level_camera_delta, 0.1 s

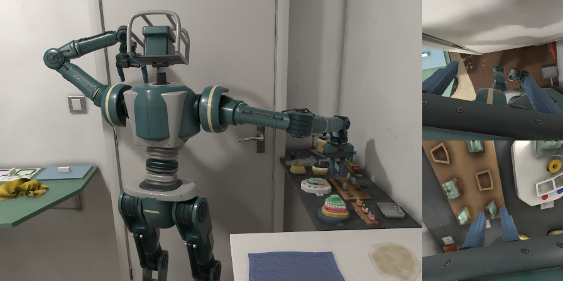R 502 587 1423, 0 100 0, -100 0 -2, 25. L -351 209 1655, 5 95 31, 93 7 -36, 110. Base. Camera 632, -1 29 96, 100 3 0

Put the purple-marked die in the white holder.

R500503500501499500475 L500500500 B500500500
